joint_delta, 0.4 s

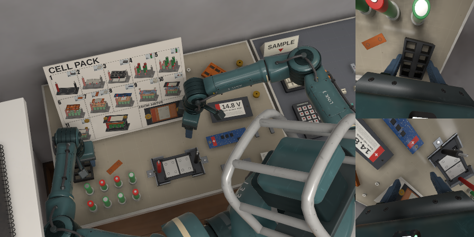R joints 85 14 -106 85 -93 73 -157, 459 -16 879, 0 0 -100, -76 65 0, 78. L joints 60 49 -75 73 74 -77 8, 512 356 819, -1 1 -100, 26 97 0, 64. Torso joints 436. Base. Camera -48 318 2144, 39 -21 -90, -46 -89 2

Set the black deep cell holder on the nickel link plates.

R525597512507521519571500 L500500500500500500500494 B500500500
